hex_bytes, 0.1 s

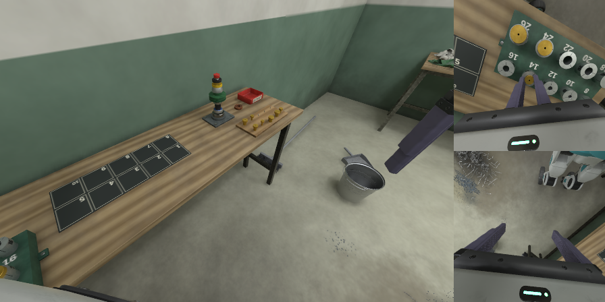R 361 221 179, 0 100 0, -98 0 21, 128. L -643 462 92, 0 100 0, -21 0 -98, 24. Base. Camera 546, 0 70 72, 100 0 0

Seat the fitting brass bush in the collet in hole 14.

8008008008008008000007FF7FC802800800800FEF800800800
